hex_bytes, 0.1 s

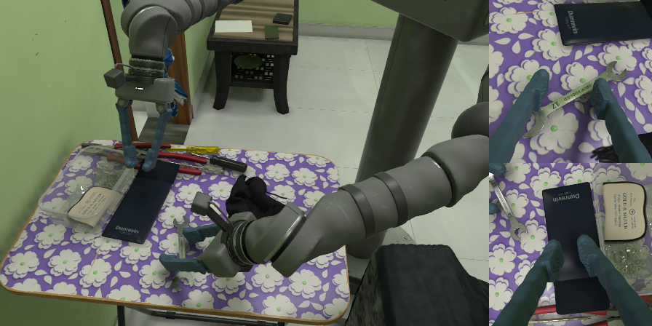R -194 536 595, -11 87 -49, -98 0 22, 18. L -105 604 443, -67 63 39, 51 0 86, 50. Camera 630, 1 67 74, 100 -1 0

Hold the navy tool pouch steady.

7ED7FC89D800800800DB27D87DA7CB7FB8057F8AFA
